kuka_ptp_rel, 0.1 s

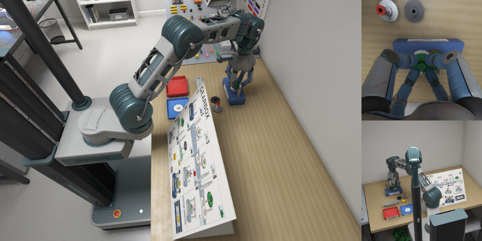R joints 12 -39 44 64 0 72 -18, 659 187 939, 0 0 -100, 70 71 0, 26, tips 0 -22 157, 21 0 158, 0 23 157, -20 0 158. Torso joints 580. Base. Camera 372 -467 1553, 1 61 -80, 99 -9 -5

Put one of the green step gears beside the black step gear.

GRIP(8.0)
SET_thumb({thumb_x 0.0, thumb_y 3.0, thumb_z -2.0})
SET_index({index_x -4.6, index_y 0.0, index_z -2.2})
SET_middle({middle_x 0.0, middle_y -4.9, middle_z -1.8})
SET_ring({ring_x 4.3, ring_y 0.0, ring_z -2.0})
